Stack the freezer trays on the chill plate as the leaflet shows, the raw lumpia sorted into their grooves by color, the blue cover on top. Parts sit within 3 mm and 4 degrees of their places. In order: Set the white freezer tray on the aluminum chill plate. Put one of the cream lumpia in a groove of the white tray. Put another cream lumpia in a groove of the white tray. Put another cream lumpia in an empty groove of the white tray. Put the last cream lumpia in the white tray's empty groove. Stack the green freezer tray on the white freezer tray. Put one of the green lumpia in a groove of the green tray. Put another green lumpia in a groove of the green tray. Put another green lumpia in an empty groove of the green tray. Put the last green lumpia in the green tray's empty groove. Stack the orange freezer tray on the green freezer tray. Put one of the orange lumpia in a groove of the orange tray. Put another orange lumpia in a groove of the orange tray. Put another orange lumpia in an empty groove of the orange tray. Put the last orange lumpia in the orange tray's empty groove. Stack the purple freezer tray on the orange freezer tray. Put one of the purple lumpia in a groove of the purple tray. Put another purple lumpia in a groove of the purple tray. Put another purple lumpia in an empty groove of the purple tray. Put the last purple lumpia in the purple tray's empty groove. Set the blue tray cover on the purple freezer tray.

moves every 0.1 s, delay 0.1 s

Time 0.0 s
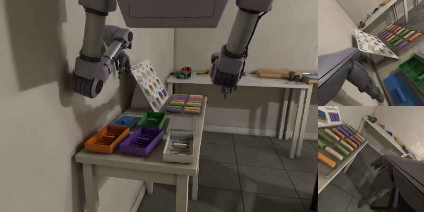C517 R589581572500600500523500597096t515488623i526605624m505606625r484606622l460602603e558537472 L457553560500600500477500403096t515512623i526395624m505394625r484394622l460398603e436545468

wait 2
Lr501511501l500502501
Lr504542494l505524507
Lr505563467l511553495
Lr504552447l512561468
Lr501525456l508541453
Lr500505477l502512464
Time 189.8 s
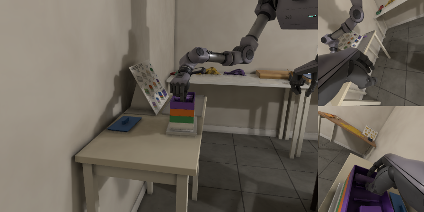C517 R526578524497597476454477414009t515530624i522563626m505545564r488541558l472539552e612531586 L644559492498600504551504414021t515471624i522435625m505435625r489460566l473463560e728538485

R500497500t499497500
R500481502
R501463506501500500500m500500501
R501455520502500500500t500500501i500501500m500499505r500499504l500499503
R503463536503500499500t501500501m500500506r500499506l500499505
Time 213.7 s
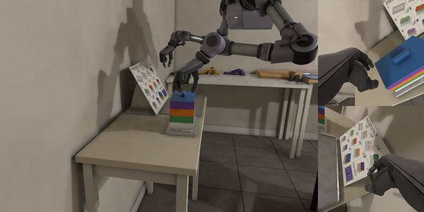C517 R516559693500600500418500443012t515527624i522565626m505543574r489540566l473538559e614518723 L529561514499600498598500482038t515479624i523427625m505427625r489460566l473463560e631516483

hold
hold
hold
hold
hold
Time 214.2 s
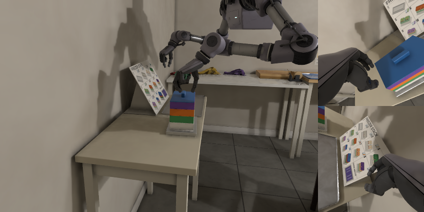C517 R516559693500600500418500443012t515527624i522565626m505543574r489540566l473538559e614518723 L529561514499600498598500482038t515479624i523427625m505427625r489460566l473463560e631516483

hold
hold
hold
hold
hold
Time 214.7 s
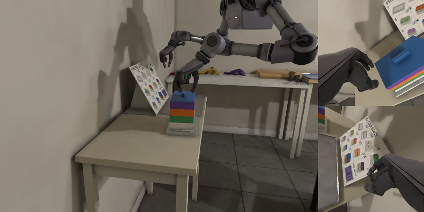C517 R516559693500600500418500443012t515527624i522565626m505543574r489540566l473538559e614518723 L529561514499600498598500482038t515479624i523427625m505427625r489460566l473463560e631516483

done
